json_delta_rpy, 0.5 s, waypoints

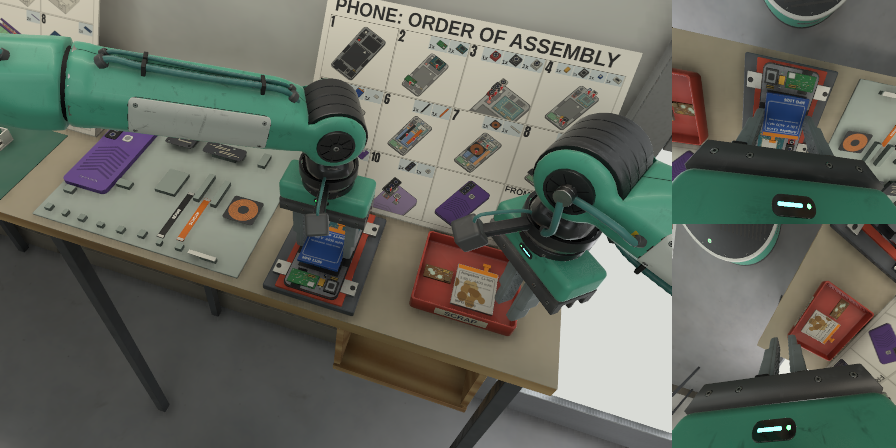R 401 -393 110, 0 0 -100, 92 39 0, 13. L 528 -179 42, 0 0 -100, 28 96 0, 57. Camera 97 -178 594, 64 -2 -77, 2 -100 5

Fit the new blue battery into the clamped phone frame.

{"right": {"position": {"x": -0.2, "y": -0.4, "z": 0.0}}, "left": {"position": {"x": 0.7, "y": -1.6, "z": -6.2}, "rotation": {"roll": 0.5, "pitch": 0.2, "yaw": -1.0}, "grip": 0.43}}
